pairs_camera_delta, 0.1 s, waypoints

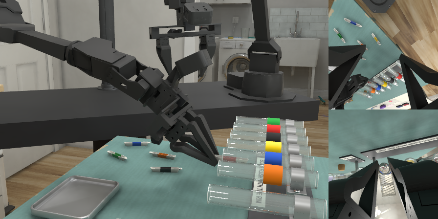R 78 73 549, 72 68 -9, 30 -19 93, 19. L 49 -79 758, 6 98 21, 97 -11 22, 66. Camera 273, 0 -97 -25

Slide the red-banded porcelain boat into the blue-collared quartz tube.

R: position x=-13 y=-1 z=+5 rotation rx=-0.1 ry=+0.9 rz=-0.6 grip=-1 | L: position x=+0 y=+0 z=+0 rotation rx=-0.1 ry=+0.1 rz=-0.1
